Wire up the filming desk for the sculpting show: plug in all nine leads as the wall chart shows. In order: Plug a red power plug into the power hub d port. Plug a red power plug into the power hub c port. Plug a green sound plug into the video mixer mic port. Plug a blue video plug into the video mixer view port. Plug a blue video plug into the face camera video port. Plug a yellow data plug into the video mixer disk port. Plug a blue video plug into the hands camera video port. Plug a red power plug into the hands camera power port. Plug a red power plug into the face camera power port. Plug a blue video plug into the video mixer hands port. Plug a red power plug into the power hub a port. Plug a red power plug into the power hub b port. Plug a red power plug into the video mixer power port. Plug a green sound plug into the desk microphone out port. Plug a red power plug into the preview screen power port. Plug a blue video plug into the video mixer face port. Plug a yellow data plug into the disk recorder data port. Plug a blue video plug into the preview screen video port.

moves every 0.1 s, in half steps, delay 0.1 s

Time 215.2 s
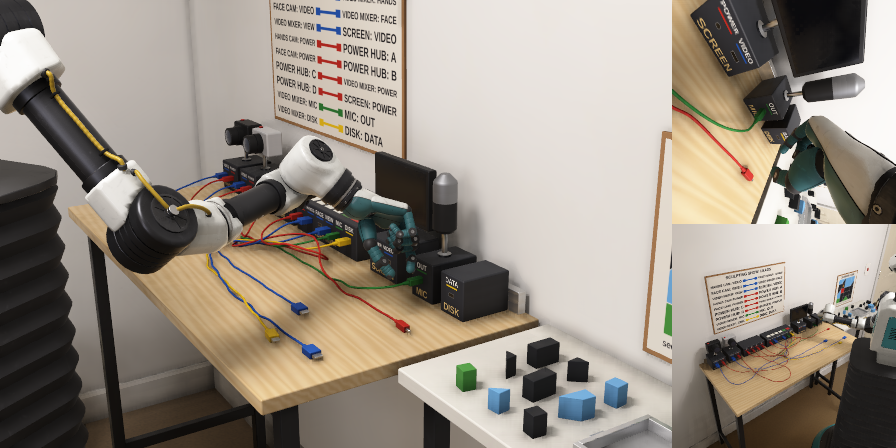C518 R519624585527582450588499547012t516528624i515566626m506544574r490540566l479539559e430587537

R498536478500502500500
hold
R498502500
hold
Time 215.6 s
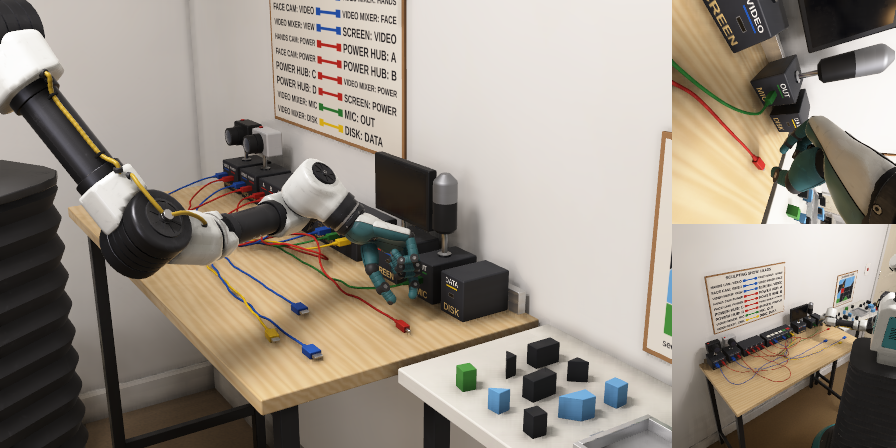C518 R519630581526583450589499545012t516528624i515566626m506544574r490540566l479539559e429587536

hold
hold
R497516494500502500500
R496536489500504500500
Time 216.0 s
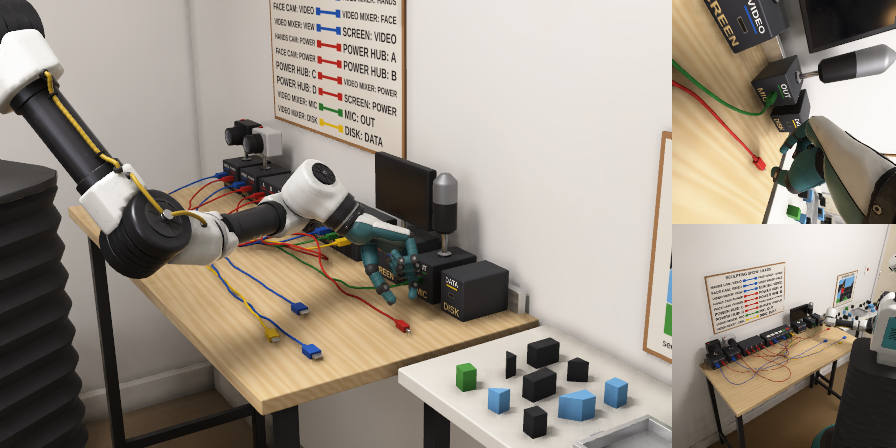C518 R519631581526583450589499545012t516528624i515566626m506544574r490540566l479539559e428588537

R494542491500504500500
R495536495500504500500
R498522498
R498510500
